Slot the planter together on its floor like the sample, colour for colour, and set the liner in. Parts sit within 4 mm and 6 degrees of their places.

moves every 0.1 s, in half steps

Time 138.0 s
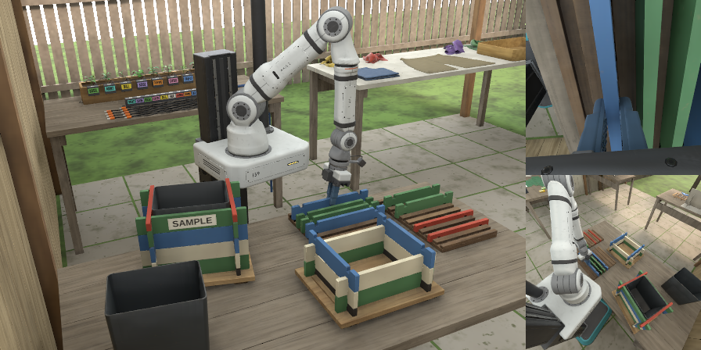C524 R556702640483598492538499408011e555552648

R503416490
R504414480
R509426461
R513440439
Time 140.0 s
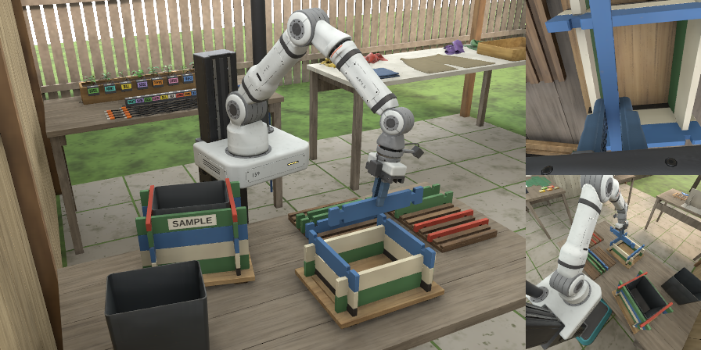C524 R576660552483598493538500408011e534552614

R523486398
R523486400
R520486408
R516488421
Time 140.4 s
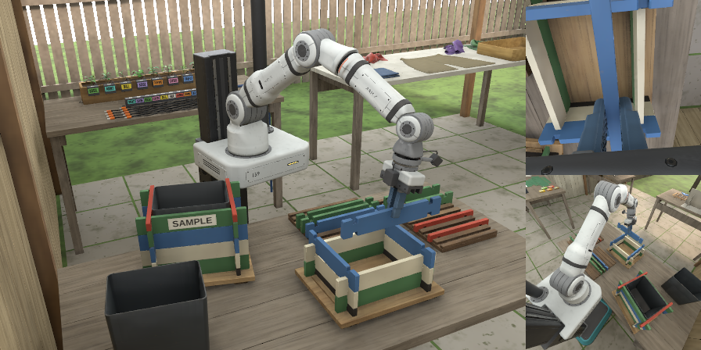C524 R581658533483598493538500408011e537565603

R512492443
R508494467
R504496487
R501498496
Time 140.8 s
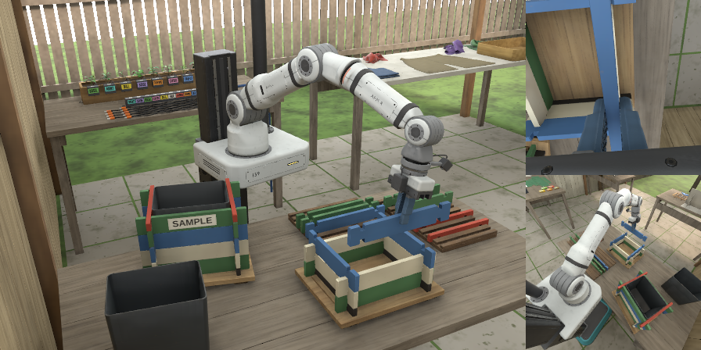C524 R583656523483598493539500408011e539572598

hold
R500498500
hold
hold
hold
R500498500
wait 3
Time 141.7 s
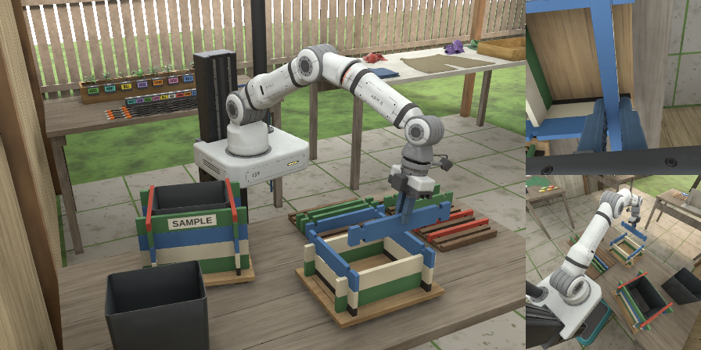C524 R583656522483598492538499408011e539572598

R494504498
R488510497
R479522492
R474532490
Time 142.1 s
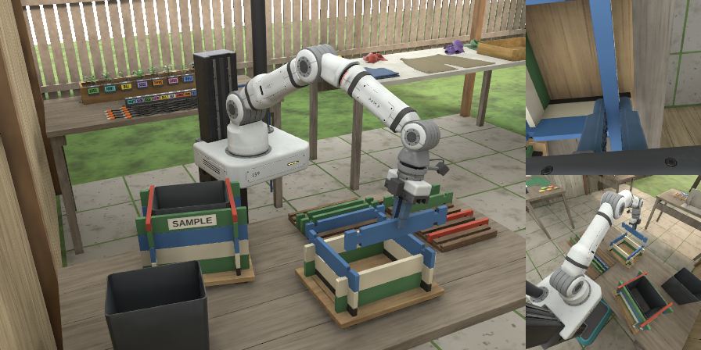C524 R581659521483598492538499408011e538573597

R473540492
R477542493
R487542496
R495540496
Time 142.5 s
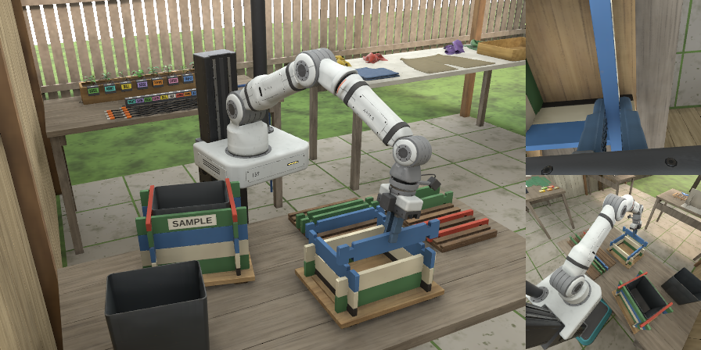C524 R576669520483598492538499408011e537575595

R498536499
R498530501
R499524502
R500522500
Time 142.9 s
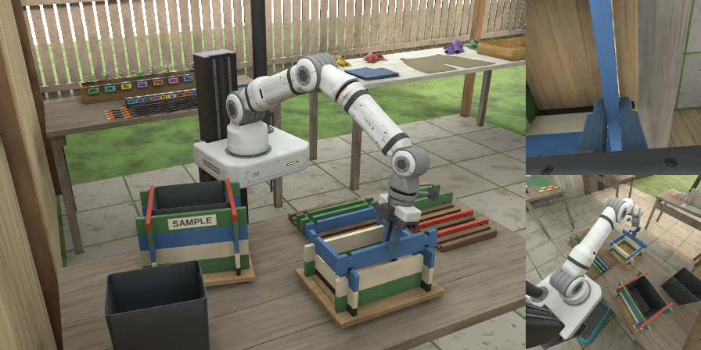C524 R576675520483598492539499408011e538578593

R500520500
R500518500
R499512502
R500508500
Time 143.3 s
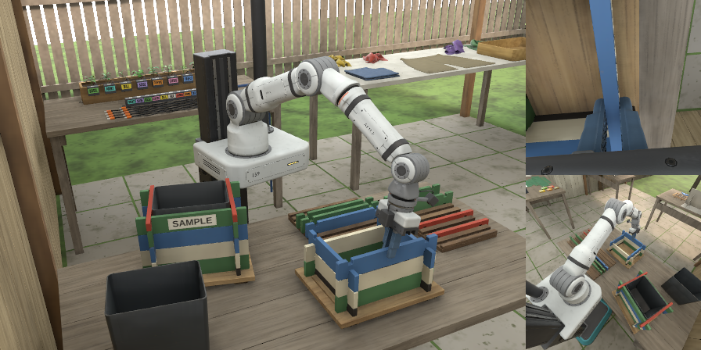C524 R576679520483598492538499408011e538580592

hold
hold
R499502502500500500512
hold
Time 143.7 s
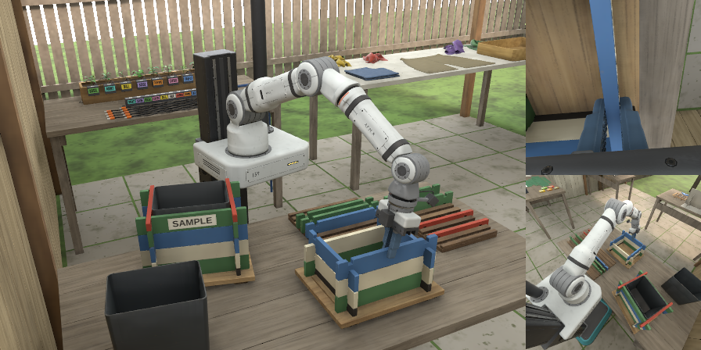C524 R576679520482598492538499408012e538580592

R500502500
hold
R500498500
R499488502
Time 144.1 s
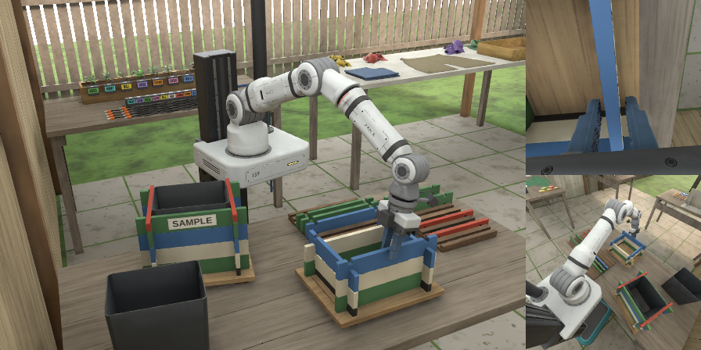C524 R576679519482598492538499408023e538580592

R499474502
R499452504
R499438510
R498436529501500498500
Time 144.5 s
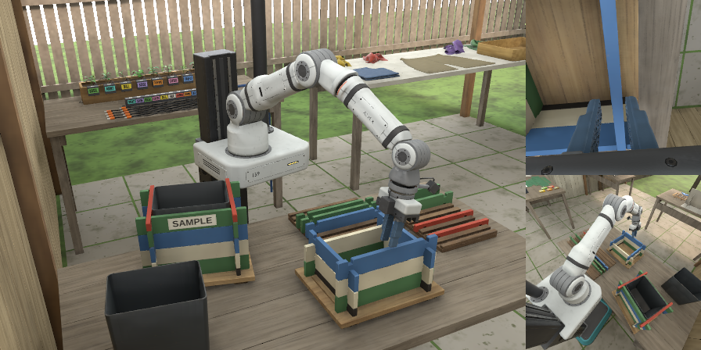C524 R576669521483598492538499408023e537575595

R494448548
R492468573503500497500
R492488593504500495500
R490498605504500495500
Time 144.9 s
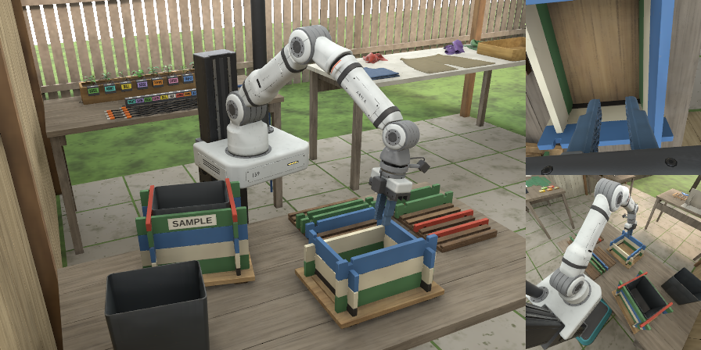C524 R574663538486599494539499408023e534560604

R490502607502500494500
R490504607502500494500
R488504607504500495500
R490502607504500495500
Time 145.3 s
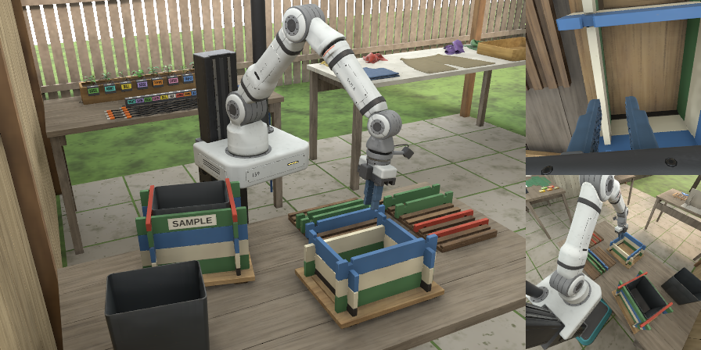C524 R572664558490599494539499408023e530548616

R490502607504500495500
R490504607504500495500
R490506607504500493500
R490512605504500493500
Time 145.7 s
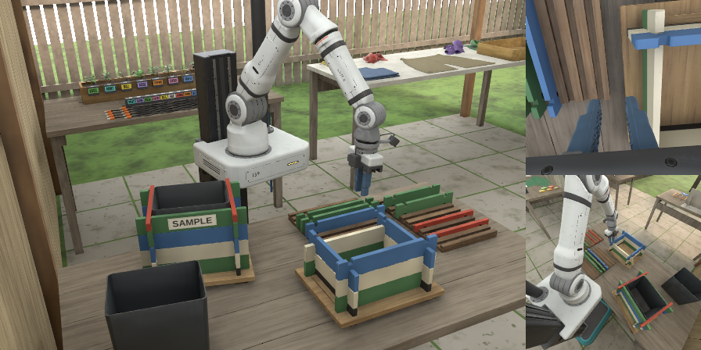C524 R570665584495600497538499408023e527539627

R488516605504500495500
R489522603504500495500
R490526601504500495500
R492526591504500495500
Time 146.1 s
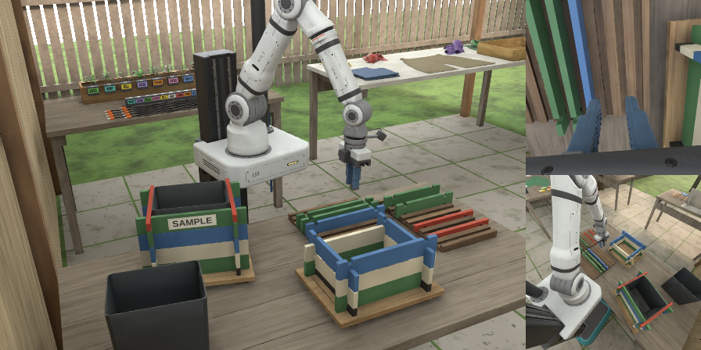C524 R567670603498600498538499408023e526535636

R494522579
R494516557503500497500
R496510534
R498506514
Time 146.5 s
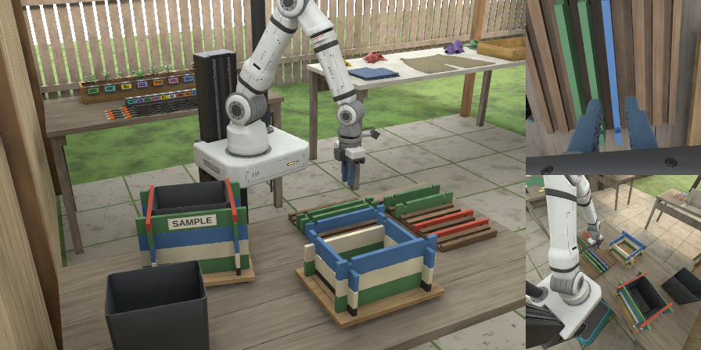C524 R566674616500600500538500408023e527534641

R499502504
hold
hold
R500510500
R500522500
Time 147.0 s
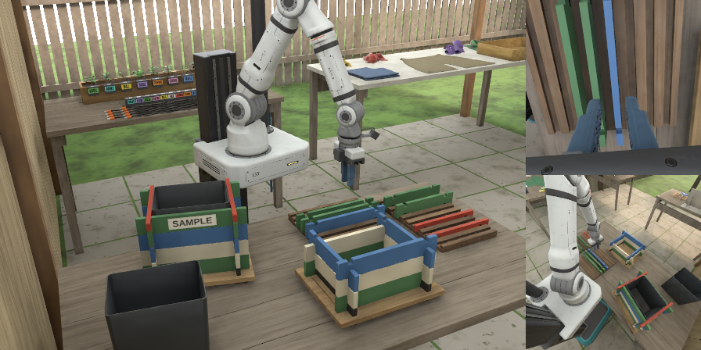C524 R566674616500600500538500408023e528534640

R500544500
R500560500
R500576500
R502584501
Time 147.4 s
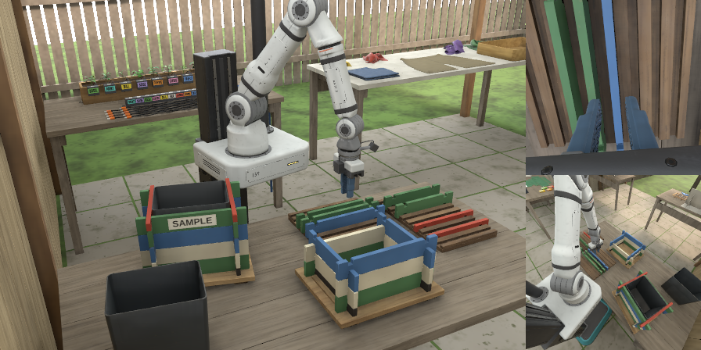C524 R566684616500600500538500408023e537542635

R500584500
R500576500
R498562499
R500548500
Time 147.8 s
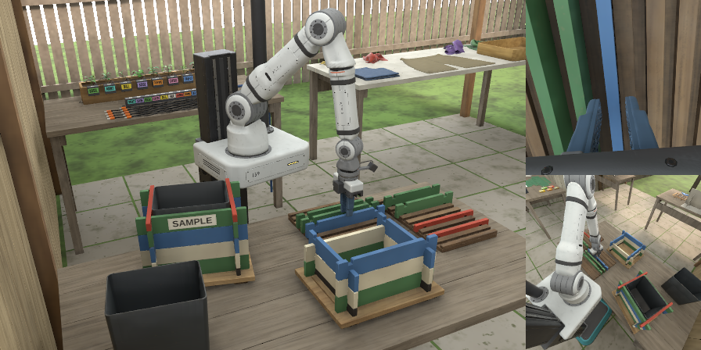C524 R566703616500600500538500408023e548554628

R500530500
R500516500
hold
hold
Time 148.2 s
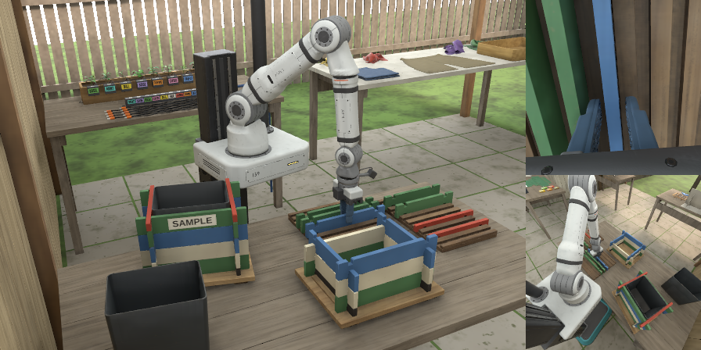C524 R566708616500600500538500408023e551558626

R499498502500500500476
hold
R500500500
hold
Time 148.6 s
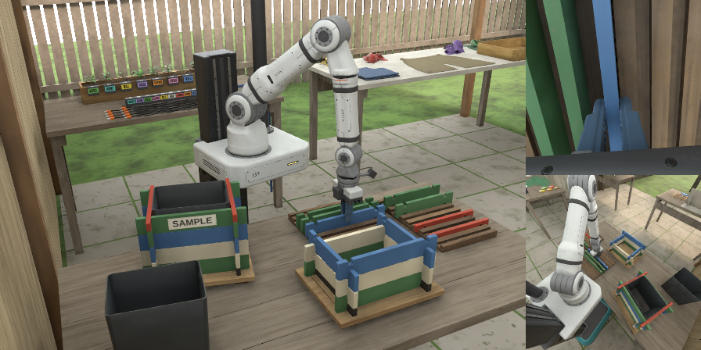C524 R566707616500600500538500408012e551557626

hold
hold
R500490500
R500474500
R500450500
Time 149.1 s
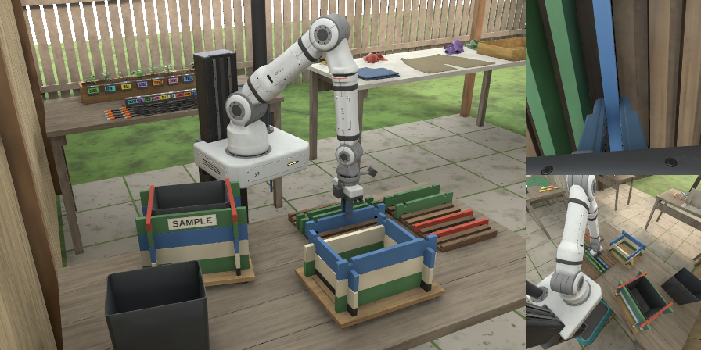C524 R566705616500600500538500408011e549555627

R498430499
R500416494
R498410485
R495414465
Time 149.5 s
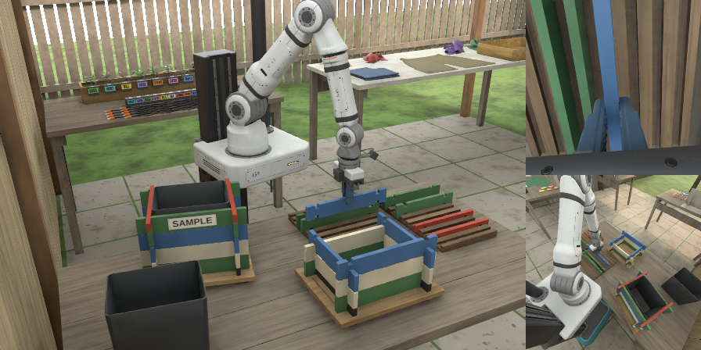C524 R566688615501600500538500408011e538543633

R494422448
R493434431
R492440419
R490442414
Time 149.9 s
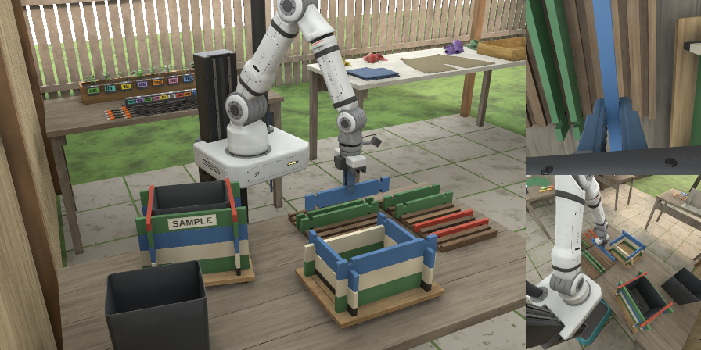C524 R565673601500600500538500408011e526536633

R490442412
R492446412
R492450412
R491458408
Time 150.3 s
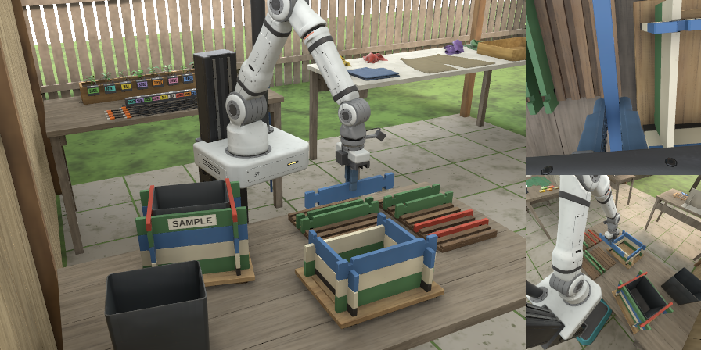C524 R563662582500600500538500408011e520535629

R490466405
R490480412
R491488424
R493494446
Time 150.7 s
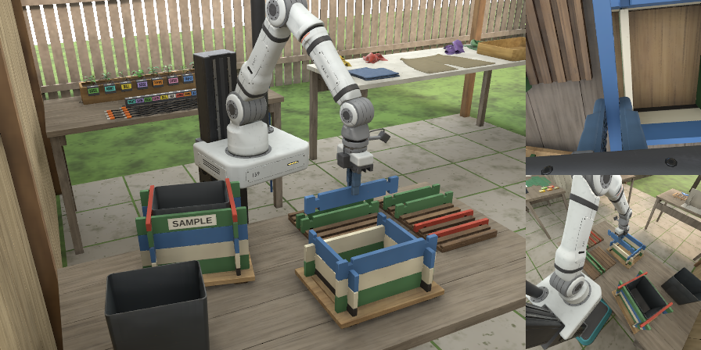C524 R561657563500600500538500408011e519538621

R497496466
R499498483
hold
hold
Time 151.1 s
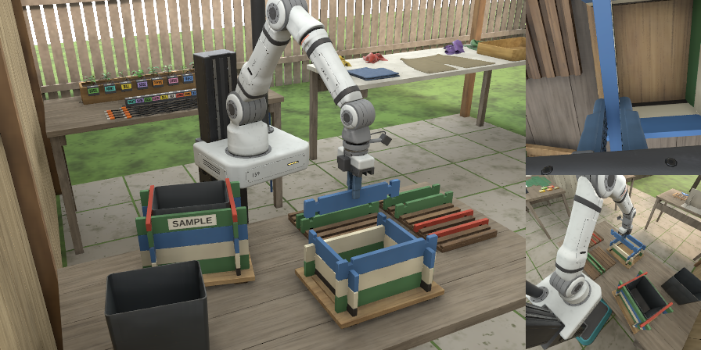C524 R560656559500600500538500408011e519540619

hold
R501508502
R501518502
R500536500
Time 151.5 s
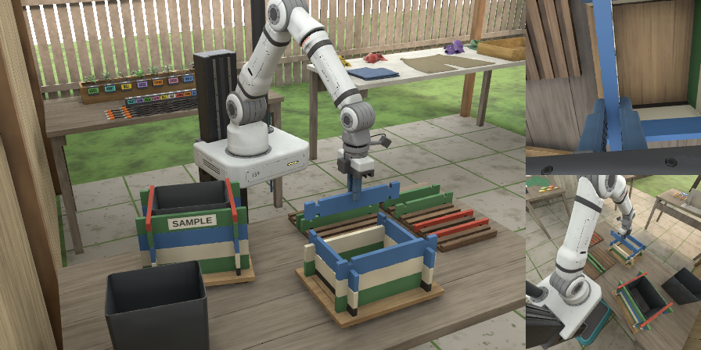C524 R560658559500600500538500408011e519541618

R500548500
R500554500
R500552500
R499544502
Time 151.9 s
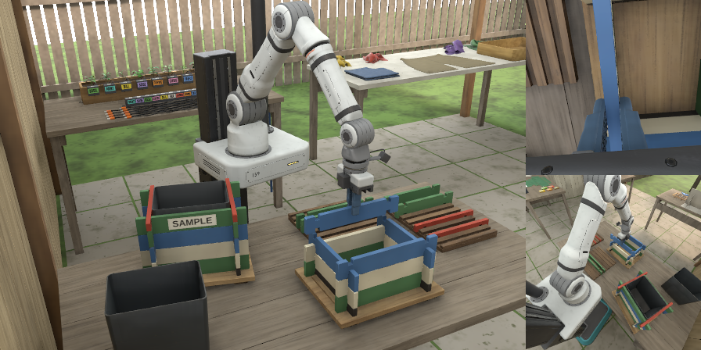C524 R560670559500600500538500408011e523545613

R500536500
R500528500
R500524500
R499520502
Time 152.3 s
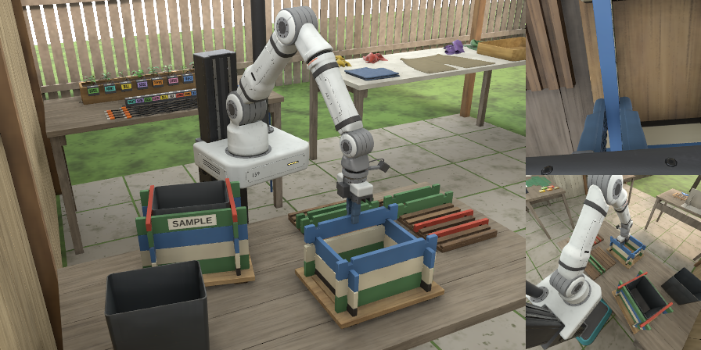C524 R560676559500600500538500408011e525549610

R500518500
R500514500
R500508500
hold
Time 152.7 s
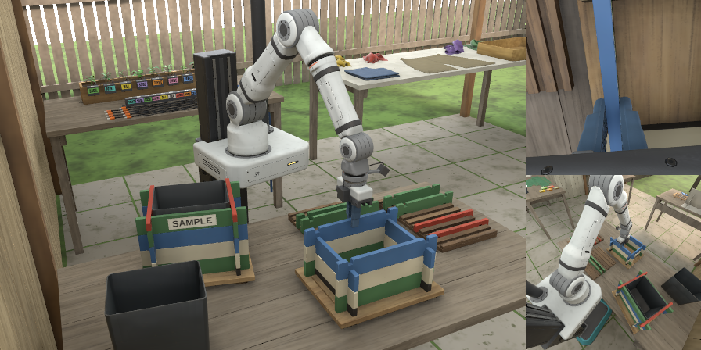C524 R561679559500600500538500408011e526550609

hold
R500500500
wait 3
R500500500500500500512
hold
hold
